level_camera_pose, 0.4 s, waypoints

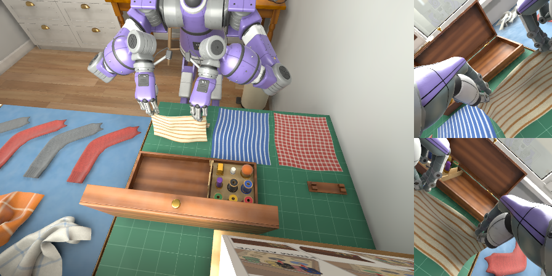R -189 503 484, 0 100 -7, 3 -7 -100, 0, tips 15 38 123, 23 45 124, 4 47 125, -10 43 56. L -32 505 463, -2 100 -6, 28 7 96, 0, tips 16 -41 125, 25 -51 126, 5 -51 125, -10 -43 56. Base. Camera 1379, 0 81 59, 100 0 0
R453626371500600493503493400000t500500500i500500500m500500500r500500500 L492626366498600494528507596000t500500500i500500500m500500500r500500500 B500500500

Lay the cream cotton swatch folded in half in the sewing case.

R454614354500599486503486401000t502515494i498494497m500492496 L493614349497599487528513595000t501480492i497509496m500508496
